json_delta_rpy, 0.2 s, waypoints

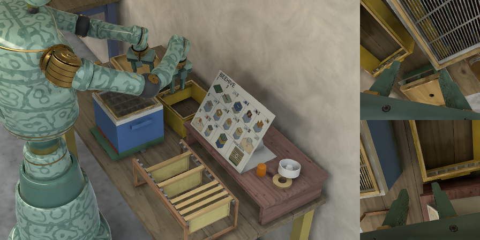R 562 -109 249, -1 5 -100, 100 7 0, 39. L 486 43 267, 15 16 -97, -70 71 1, 65. Base. Camera -416 -1767 1664, 40 66 -64, 86 -51 0

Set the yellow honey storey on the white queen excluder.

{"right": {"position": {"x": 9.5, "y": 11.8, "z": 1.5}, "rotation": {"roll": -3.0, "pitch": -0.3, "yaw": 0.3}}, "left": {"position": {"x": 82.2, "y": 13.9, "z": 0.7}, "rotation": {"roll": 3.6, "pitch": -4.1, "yaw": -17.1}}, "base": {"forward": 0.2, "left": 0.2, "turn_left": 0.0}}
